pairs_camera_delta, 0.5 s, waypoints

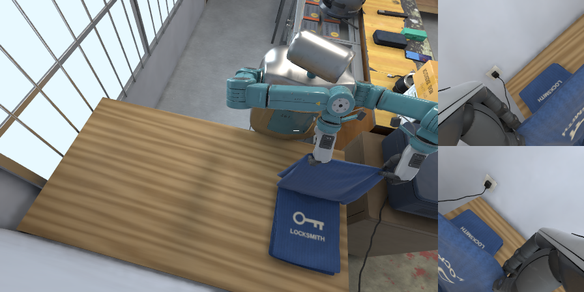R 319 40 765, 2 32 95, -23 92 -30, 2, tips 20 31 125, 22 50 125, 5 46 125. L 540 89 748, -2 31 95, 23 -93 30, 1, tips 14 -33 124, 21 -48 125, 4 -50 126. Base. Camera 1045, 4 -49 -87

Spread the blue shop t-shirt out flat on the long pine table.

R: position x=-8 y=-39 z=-27 rotation rx=-2.0 ry=-2.4 rz=-1.5 grip=-2 thumb thumb_x=+0 thumb_y=+42 thumb_z=-20 index index_x=-5 index_y=-28 index_z=-16 middle middle_x=+1 middle_y=-13 middle_z=-8 | L: position x=-6 y=-46 z=-22 rotation rx=-2.2 ry=-0.4 rz=-2.4 grip=-1 thumb thumb_x=+7 thumb_y=-42 thumb_z=-21 index index_x=-4 index_y=+26 index_z=-15 middle middle_x=+2 middle_y=+14 middle_z=-8
